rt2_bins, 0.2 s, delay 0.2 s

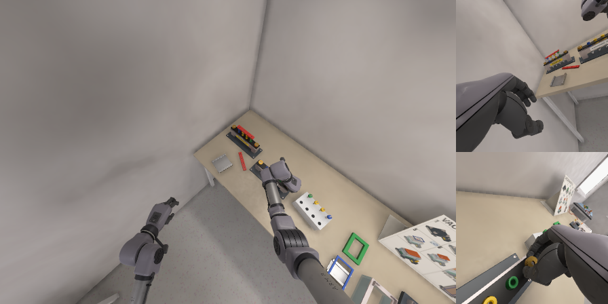R 471 -350 105, 2 0 -100, -34 -94 0, 18, tips 16 32 124, 22 63 125, 5 67 126, -12 43 56, -28 40 51. L 325 255 208, 33 -9 -94, -91 24 -34, 38, tips 15 -20 125, 23 -73 125, 5 -73 125, -11 -40 66, -27 -37 59. Base. Head 0 62. Camera 225 0 968, 47 0 -88, 0 -100 0

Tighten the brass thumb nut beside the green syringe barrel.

0 127 128 128 128 128 102 242 128 116 132 128 133 130 128 136 131 128 128 128 128 128 128 128 128 128 128 128 128 155 128 128 128 128 128 128 128 128 128 128 128 128 128 128 128 128 128 128 128 128
